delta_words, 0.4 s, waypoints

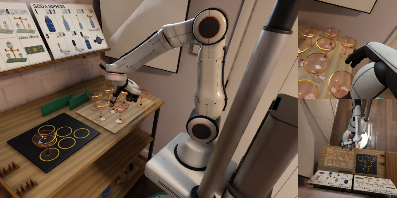R -93 547 902, -25 94 21, 68 1 73, 112, tips 22 -1 177, 34 133 179, 9 133 178, -14 57 94, -30 56 85. Base. Camera 699, 6 50 87, 99 -11 0

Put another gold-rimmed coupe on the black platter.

R down 4 tipaway 0 close 1t500501500i500499500m500499500r500500500l500500500 B500500500
